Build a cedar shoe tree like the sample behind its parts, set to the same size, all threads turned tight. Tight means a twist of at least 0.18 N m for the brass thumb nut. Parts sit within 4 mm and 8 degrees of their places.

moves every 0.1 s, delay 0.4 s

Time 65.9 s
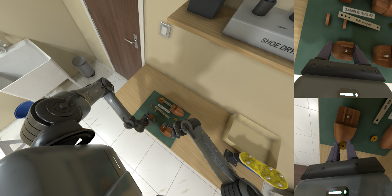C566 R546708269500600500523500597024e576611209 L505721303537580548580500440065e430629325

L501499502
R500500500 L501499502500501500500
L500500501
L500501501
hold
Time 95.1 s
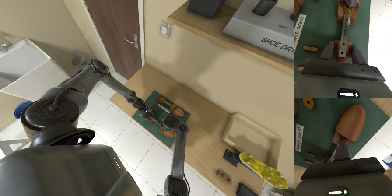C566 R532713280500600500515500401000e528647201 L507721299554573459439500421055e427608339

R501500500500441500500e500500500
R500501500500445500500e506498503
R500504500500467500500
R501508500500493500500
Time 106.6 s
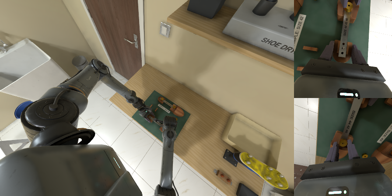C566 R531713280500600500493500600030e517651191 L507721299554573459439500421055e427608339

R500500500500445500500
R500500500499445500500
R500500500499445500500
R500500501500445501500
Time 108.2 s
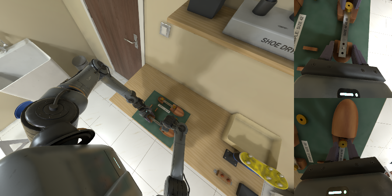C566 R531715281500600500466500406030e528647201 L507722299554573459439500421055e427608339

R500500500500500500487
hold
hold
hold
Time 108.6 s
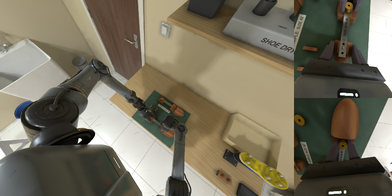C566 R532717280500600500466500406030e529647200 L507722299554573459439500421055e427608339

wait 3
R500501500
R500502500
hold
hold
R500502500500505500500
R500502500500511500500
R500502500500514500500
R500502500500515500500
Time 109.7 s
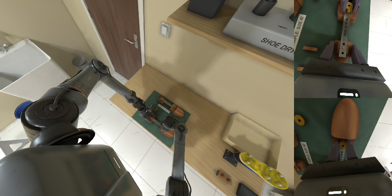C566 R536715283500600500465500406023e534645203 L512719302554573458438500421055e432606343

R500502500500516500500
R500502500500515500500
R500501500500510500504
hold
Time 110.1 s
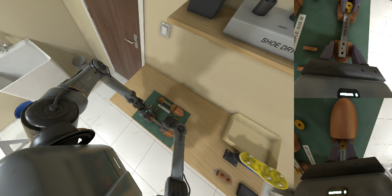C566 R532717280500600500455500411023e528647199 L507722299554573459439500421055e427608339

hold
hold
hold
hold
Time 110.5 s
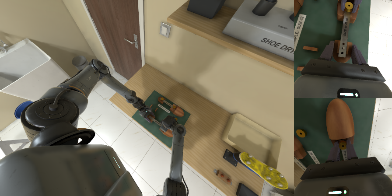C566 R532717281500600500440500420024e527648198 L507722299554573459439500421055e427608339

R500501499500501500510 L500500500500500500521
R500501499500501500505
hold
hold
hold
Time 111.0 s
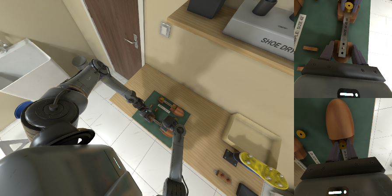C566 R532717280500600500439500421024e527648198 L507722299554573459439500420055e427608339

hold
hold
hold
hold
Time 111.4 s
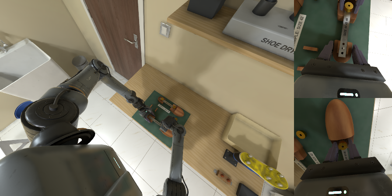C566 R532717280500600500439500421034e527648198 L507722299554573459439500420067e427608339

hold
R500500501500500500488 L500500500500500500460
L500500500500500500460
R500500500 L500500500500500500460
hold
L500500500500500500460
L500500500500500500490
R500500500500496500500 L500500500500500500490
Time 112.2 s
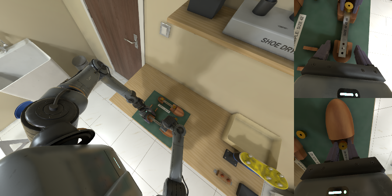C566 R532717281500600500439500421029e527648198 L507722299554573459439500421076e427608339

R500500500500490500504 L500500500500500500490
R500500500500487500500
R500500500500485500500
R500500500500485500500
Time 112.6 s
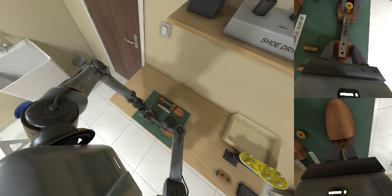C566 R532717280500600500439500421024e527648198 L507722299554573459439500421055e427608339

R500500500500485500500
R500500499500488500500
hold
R500500499500498500504
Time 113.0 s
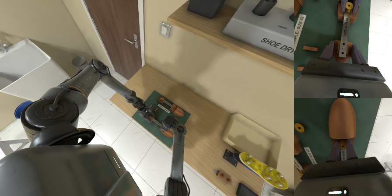C566 R532717280500600500454500411024e528647199 L507722299554573459439500420055e427608339

L500500501500501500500
hold
L501500502500501500500
L501500502500501500500
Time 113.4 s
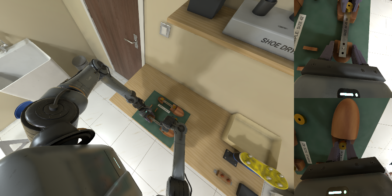C566 R532717280500600500468500405023e530647200 L507722299554573459439500420055e427608339

L501500502500501500500
L501500502500501500500
hold
hold
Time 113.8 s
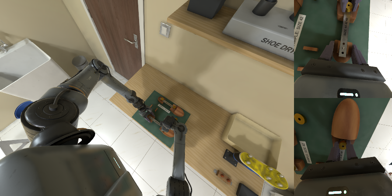C566 R532717280500600500469500405023e530647200 L507722299554573458438500421055e427608339

hold
L500500501500501500500
hold
L501500502500501500500
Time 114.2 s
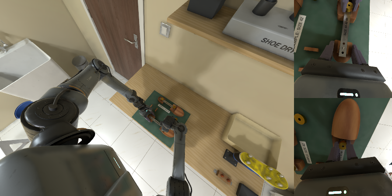C566 R532717280500600500468500405023e530647200 L507722300553573457437500422055e428608340

L501500502500501500500
L501500501500501500500
hold
hold
R500500500500505500500
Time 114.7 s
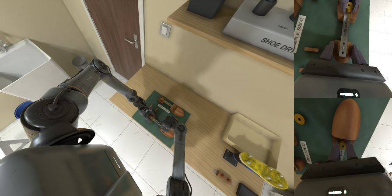C566 R532717280500600500468500405023e530647200 L507722300552573456436500423055e428608340

R500500500500511500500
R500500500500514500500
R500500500500514500500
R499500500500514500500
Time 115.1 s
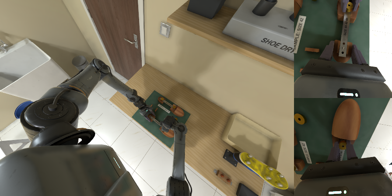C566 R532717280500600500468500405023e530647200 L508722300552573456436500423055e429608340

R500500500500514500500
R500500501500509500500
hold
hold
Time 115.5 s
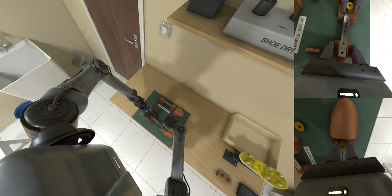C566 R532717280500600500452500412023e528648199 L508722300552573456436500423055e429608340

R500500500500500500500
hold
hold
hold
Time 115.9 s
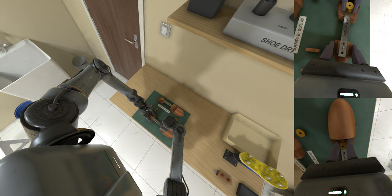C566 R537715283500600499441500419024e531646201 L513719303552573456435500424055e434605344

R500500500500500500510 L499500499500500500521
R500500500500500500505
hold
hold
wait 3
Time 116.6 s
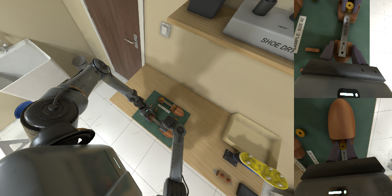C566 R532717280500600499443500418024e527648198 L508722300552573456436500423055e428608340

hold
R500494500501501500540
R500487500502499500540
R501481500504492499540
R504478499508483497540
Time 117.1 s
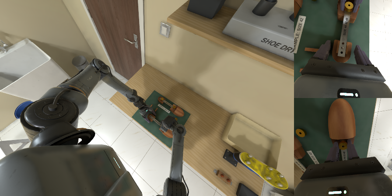C566 R532717280500600499442500418029e527648198 L507722300552573456436500423076e428608340

R507484498512475495540
R508491497513469493540
R508496495512466491530 L501500500
R507499494511465491500 L501498501
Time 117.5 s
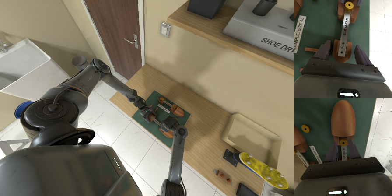C566 R532709280502600507453507412050e525650195 L507721300552573456436500423076e428608340

R506501493509465491500 L502489500499497502500
R506500494506464491500 L505482500498491506500
R506500494504464490500 L513484502497479513500
R507500493503464490500e527483489 L521490502494467520500
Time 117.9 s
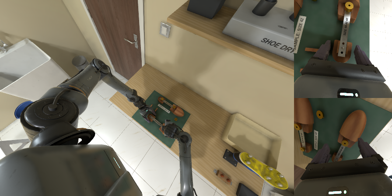C566 R535707279506597525496526403094e540648185 L508721300552573456436500423076e428608340

R508500491503464491500 L525496500492459521500
R507500492502464492500 L526500500492455519500
R505499492502464492500 L525502501491453517500
R505499493503465492500 L526501501489452514500
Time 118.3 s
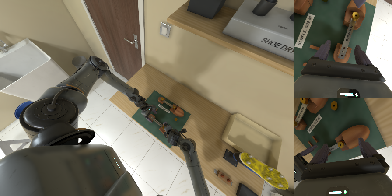C566 R538707276503593536551530419094e559640177 L512715301551579465457488411076e427605341

R505500493505465493500 L526501500488451512500e526517489
R504500493506465494500 L526501499487450510500e527517487
R503499494507465495500 L527500499486450508500
R502499495509466497500 L526500499486450507500
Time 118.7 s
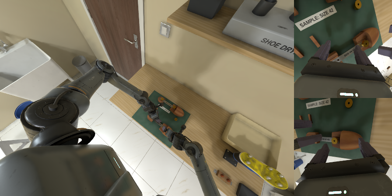C566 R541707272493592539592521467094e571631173 L525715301542590488538471412076e437612338

R500499496511467499500 L526500499486449506500
R500499496513468500500 L526500498486448505500
R500499497513471501500 L524500498487449505500
R499499497513475502500 L522500498487449505500
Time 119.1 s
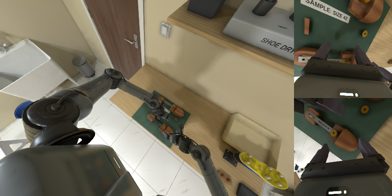C566 R542706269480589541598515515094e576626171 L535715301536593498586466461076e446618333

R499500498512480501500 L521500498488448505500
R500501499509486501500 L519501498489448505500
R500503499506491501500 L518501498490448505500
R499504500503495500500 L516500499490448506500
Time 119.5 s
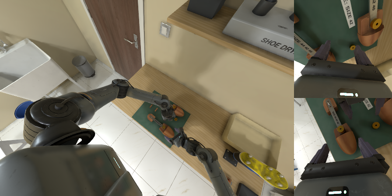C566 R542706268460581543580508560094e580621169 L546715300527596503588474541076e456627322

R499503500501498500500 L514500499492448507500
L513500499493450507500
L511500498495456507500e526493480
L507500498497464506500
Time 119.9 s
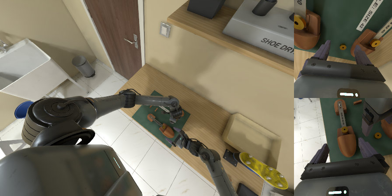C566 R542707267450575544567500575094e581620170 L555716299516599504531491595076e467633309

L505499499498475504500
L503500500499485503500
hold
hold
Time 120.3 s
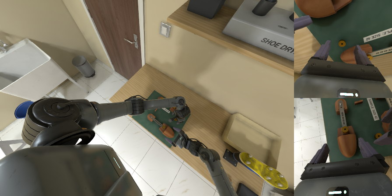C566 R542708267450574544566500575094e581620170 L560716298504600501461501592076e479632297

hold
L500500500500500500500
L500502500500500500468
L500510500
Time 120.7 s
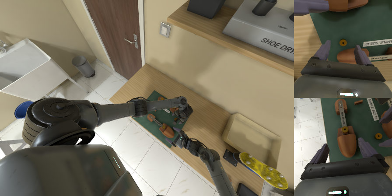C566 R542708267450574544566500575094e580620170 L561716298500600500444500583076e484631294

L500519500
L500520500
L501516500
L500509500
hold
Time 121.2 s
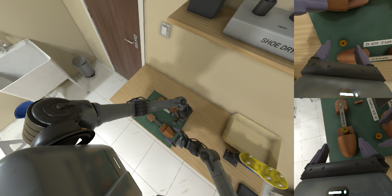C566 R542708267450574544566500575094e581620170 L561719298500600500444500583069e485630294

hold
L500500500500500500460
L500500500500500500460
L500500500500500500460
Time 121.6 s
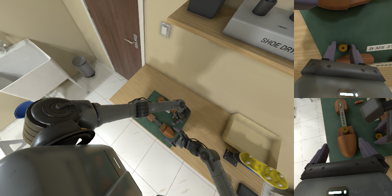C566 R542708267450574544566500575094e581620170 L561724298500600500444500583044e486629293

hold
L500500500500500500469
hold
L499498500500499500500
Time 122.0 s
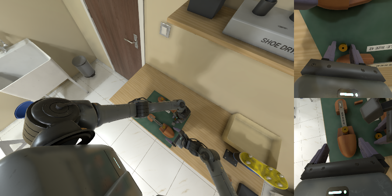C566 R542708267450574544566500575094e581620170 L561724298500600500444500583039e486630293

L496492499500494500500
L489485500500487500500
L478485501500474500500
R499500501 L467488502500461500500
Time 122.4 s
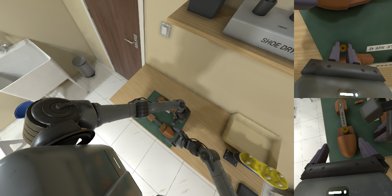C566 R542708267450574544566500575094e581620170 L561724298500600500444500583023e486630293

R497502504 L461491502500454500500
R496503509 L458493503500451501500
R495504513 L458494503500450501500
R495504514 L458494503500450500500
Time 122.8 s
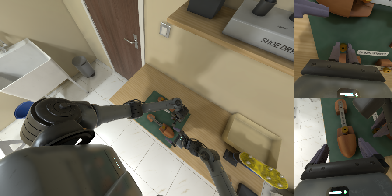C566 R542707267450574544566500575094e580620170 L554719298500600500422500562023e477636293

R496504510 L458494503500450500500
R497502507 L458494502500451501500e466509469
L460494502500452501500e468506473
L462494502500453500500
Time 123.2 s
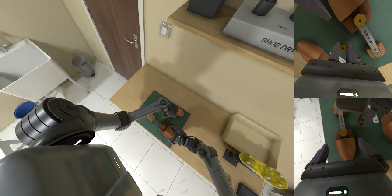C566 R540709271450574544566500575094e579621174 L536715300500600500400500492023e458649279

L466496501500459500500
L473498501500468501500e470500489
L483501502501479501500e477500496
L490504501501488500500e487500500
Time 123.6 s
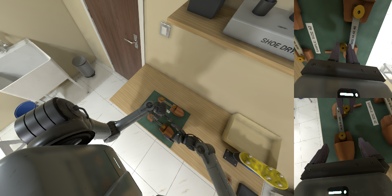C566 R539710274450574544566500575094e578622177 L515712301501600499440500420023e438654262

L496503501e494499500
hold
L500500500500500500500
L500500500
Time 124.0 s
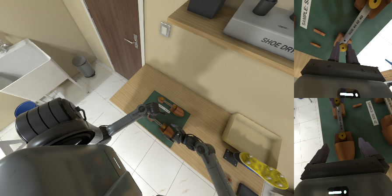C566 R544707277450574545567500574094e582620180 L512710304500600500469500405023e434652262

R499502500
R498509501
R497518503
R495524504
R495525503
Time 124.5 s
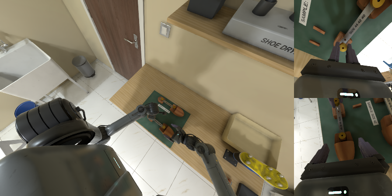C566 R539710274450574544566500575094e578622177 L506712301500600500473500404023e428654258

R497520503
R498514502
hold
R500502500
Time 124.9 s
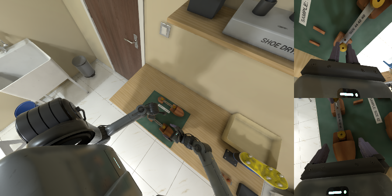C566 R537717275450574544566500575094e575625181 L506712301500600500473500404023e428654258

hold
hold
R500500500500500500460
R500500500500500500460
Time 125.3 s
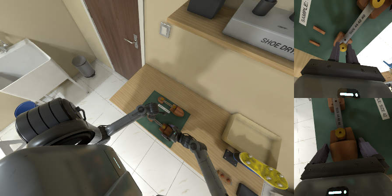C566 R536723276450574544566500575094e572628184 L506712301500600500473500404023e428654258

R500500500500500500460
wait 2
R500500500500500500460
R500500500500500500490
R500500500500500500490
R500500500500500500490
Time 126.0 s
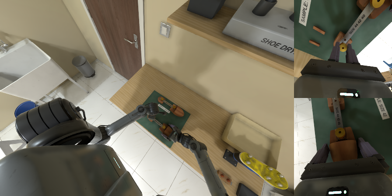C566 R536723276450574544566500575087e572628184 L506712301500600500473500404023e428654258

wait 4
L501502500
L501504500
L500505500
L500506499
L500506499
L500505500500504500500
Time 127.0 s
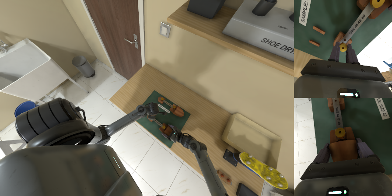C566 R536723276450574544566500575081e572628184 L506713301500600500473500404023e428654259

L500504499500523500500
L500501500500544500500
R500500500 L500500500500553500500
L500500500500555500500
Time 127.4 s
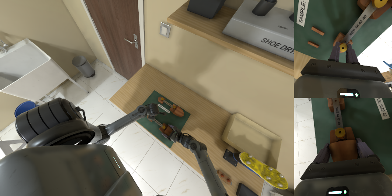C566 R536723276450574544566500575081e572628184 L506715301500600500473500404023e427654260

L500500500500555500500
L500500500500554500500
L500500500500554500500
L500500500500555500500
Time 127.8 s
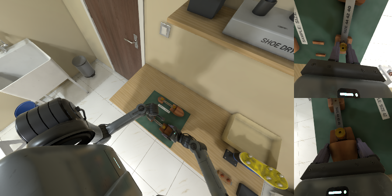C566 R536723276450574544566500575081e572628184 L506716301500600500426500433023e429654260

L500500500500555500500
L500500500500554500500
L500500500500554500500e503500503
L500500501500554500500e498500500
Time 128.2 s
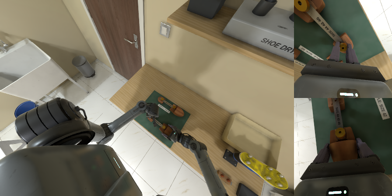C566 R536723276450574544566500575081e572628184 L506716301500600500402500522023e434654262

L499500500500555500500e498500500
L500500500500555500500e500501500
L500500501500555500500e500501500
L500500501500555500500e500500500
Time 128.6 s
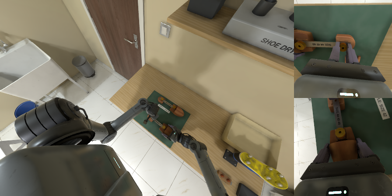C566 R536723276450575544566500575081e572628184 L506716301500600500442500582023e436654264

L500500501500555500500e499500502
L500500501500555500500e499500502
L500500501500555500500e500500501
L500500500500555500500e500501501
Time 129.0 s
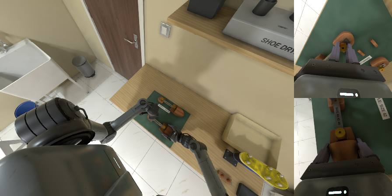C566 R536723276450574544566500575081e573628184 L506716301500600500523500597023e436654263

L500500500500555500500e499501500
L501500500500555500500e499500500
L501500500500555500500e500500501
L501500500500555500500e501500501
